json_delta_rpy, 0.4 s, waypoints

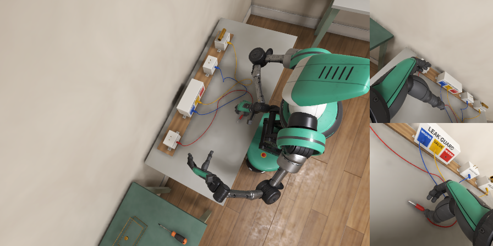R 327 6 62, 1 4 -100, 94 -34 0, 25, tips 15 27 124, 24 66 126, 6 67 125, -10 40 66, -21 39 59. L 478 362 360, 21 -91 -36, -92 -31 25, 96, tips 15 12 123, 21 -106 124, 4 -106 125, -13 -107 122, -28 -104 102. Base. Camera 309 477 1402, 26 -23 -94, -95 -26 -20

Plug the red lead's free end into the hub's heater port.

{"right": {"position": {"x": -3.0, "y": -0.8, "z": -47.3}, "rotation": {"roll": 0.4, "pitch": 0.0, "yaw": -1.0}, "thumb": {"thumb_x": 0.0, "thumb_y": 0.2, "thumb_z": 0.2}, "index": {"index_x": 0.0, "index_y": -0.3, "index_z": 0.0}, "middle": {"middle_x": 0.2, "middle_y": -0.2, "middle_z": 0.8}, "ring": {"ring_x": 0.0, "ring_y": 0.0, "ring_z": 0.1}, "little": {"little_x": 0.2, "little_y": 0.0, "little_z": 0.1}}, "left": {"position": {"x": 0.0, "y": 0.1, "z": 0.0}}, "base": {"forward": -0.1, "left": 0.0, "turn_left": 0.0}}
